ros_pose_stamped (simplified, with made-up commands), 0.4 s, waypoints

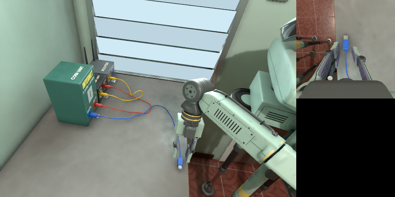R 398 212 37, -7 29 -96, 97 23 0, 33. Base. Camera 416 606 597, 24 -72 -65, -92 -38 8
pose: {position: {x: 0.3980, y: 0.2120, z: 0.0370}, orientation: {x: -0.612, y: -0.776, z: -0.093, w: 0.116}}
gripper: {position: 0.0329}
base: {forward: 0.0000, left: 0.0000, turn_left: 0.000}

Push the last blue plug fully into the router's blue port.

pose: {position: {x: 0.3978, y: 0.2123, z: 0.0227}, orientation: {x: -0.613, y: -0.776, z: -0.093, w: 0.115}}
base: {forward: 0.0001, left: 0.0000, turn_left: 0.000}
